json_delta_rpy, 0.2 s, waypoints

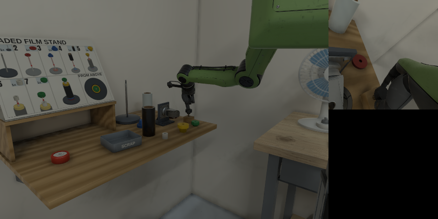R 457 -559 966, -16 -8 -98, 36 -93 2, 17, tips 15 24 124, 16 67 125, 7 45 63, -10 43 56. Base. Camera 78 531 1257, 42 -88 -25, -90 -43 0

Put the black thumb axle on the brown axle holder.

{"arm": {"position": {"x": 0.0, "y": -0.1, "z": 0.3}, "grip": 0.26, "thumb": {"thumb_x": 0.1, "thumb_y": -7.1, "thumb_z": 0.1}, "index": {"index_x": -0.4, "index_y": 7.1, "index_z": 0.1}, "middle": {"middle_x": 0.0, "middle_y": -0.5, "middle_z": 1.5}, "ring": {"ring_x": 0.0, "ring_y": -0.9, "ring_z": 0.4}}, "base": {"forward": 0.1, "left": 0.0, "turn_left": 0.0}}
